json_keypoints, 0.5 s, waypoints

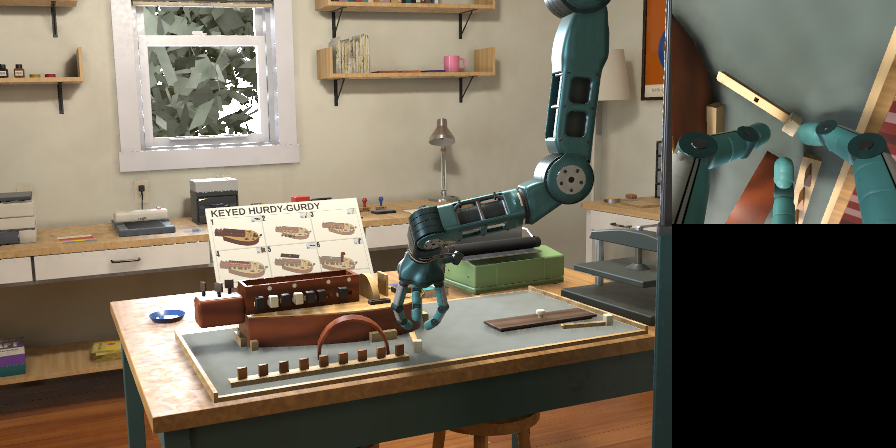R 386 -13 77, 14 -19 -97, -40 89 -23, 29, tips 0 -23 153, 20 11 152, -20 11 152. Base. Camera -112 1447 503, 42 -90 -14, -91 -42 -3
{"arm": {"points": [369.4, 9.5, 193.2, 395.9, -35.0, 82.2, 376.2, 8.6, 70.9], "thumb": [0.0, -22.8, 152.6], "index": [19.8, 11.5, 152.3], "middle": [-19.8, 11.4, 152.2]}, "base": [0.0, 0.0, 0.000]}

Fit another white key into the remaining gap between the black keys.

{"arm": {"points": [375.9, 11.6, 148.2, 396.1, -32.7, 35.7, 375.5, 11.2, 25.7], "thumb": [0.0, -22.9, 152.6], "index": [19.8, 11.1, 151.8], "middle": [-19.7, 11.8, 152.1]}, "base": [0.1, 0.1, 0.000]}
